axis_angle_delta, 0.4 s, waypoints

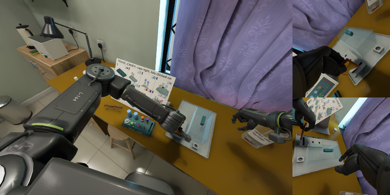R 419 -303 964, 0 0 -100, 88 48 0, 9, tips 12 24 104, 13 54 105, 6 37 63, -8 33 55, -18 33 50. L 407 -78 862, 0 1 -100, -89 46 0, 2, tips 13 -30 104, 20 -45 105, 5 -46 105, -8 -35 47, -18 -35 43. Base. Head 14 49. Camera 129 16 1370, 64 17 -75, 25 -97 0

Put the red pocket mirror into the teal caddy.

right position: 0.0 0.1 0.0; rotation: -0.95 0.30 -0.01 0.1; gripper: 0.9; thumb: 0.0 0.0 0.0; index: 0.0 0.0 0.0; middle: 0.0 0.0 0.0; ring: 0.0 0.0 0.0; little: 0.0 0.0 -0.1
left position: -0.2 7.0 3.0; rotation: 0.00 0.01 -1.00 36.3; gripper: 0.0; thumb: 0.2 -1.3 -0.5; index: -0.2 0.6 -0.3; middle: -0.1 0.6 -0.3; ring: 0.0 0.0 0.0; little: 0.0 0.0 0.0
base: 0.0 0.0 0.0
head: -0.1 0.0
